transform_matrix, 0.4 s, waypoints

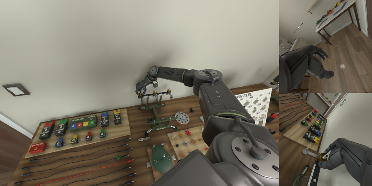R 592 -325 1023, 0 0 -100, 52 85 0, 15, tips 13 20 104, 12 58 106, 6 36 62, -8 34 56, -18 33 50. L 469 685 1109, -1 0 -100, 8 -100 0, 44, tips 12 -11 105, 20 -67 105, 6 -68 105, -8 -34 55, -18 -33 50. Base. Head -30 43. Camera 126 -41 1543, 63 -37 -68, -51 -86 0
right matrix: -0.854 0.520 0.000 0.592 0.520 0.854 -0.001 -0.325 -0.001 -0.001 -1.000 1.023; gripper: 0.015; thumb: 0.013 0.020 0.104; index: 0.012 0.058 0.106; middle: 0.006 0.036 0.062; ring: -0.008 0.034 0.056; little: -0.018 0.033 0.050
left matrix: 0.997 0.080 -0.010 0.469 0.080 -0.997 0.001 0.685 -0.010 -0.002 -1.000 1.109; gripper: 0.044; thumb: 0.012 -0.011 0.105; index: 0.020 -0.067 0.105; middle: 0.006 -0.068 0.105; ring: -0.008 -0.034 0.055; little: -0.018 -0.033 0.050
base: 0.000 0.000 0.000
head: -0.531 0.752

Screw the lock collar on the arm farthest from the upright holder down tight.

right matrix: -0.614 0.789 -0.006 0.593 0.789 0.614 -0.006 -0.326 -0.001 -0.009 -1.000 1.021; gripper: 0.000; thumb: 0.014 0.036 0.101; index: 0.015 0.041 0.101; middle: 0.006 0.036 0.059; ring: -0.008 0.034 0.054; little: -0.018 0.033 0.048
left matrix: 0.997 0.080 -0.009 0.469 0.080 -0.997 0.002 0.685 -0.008 -0.003 -1.000 1.109
head: -0.530 0.752
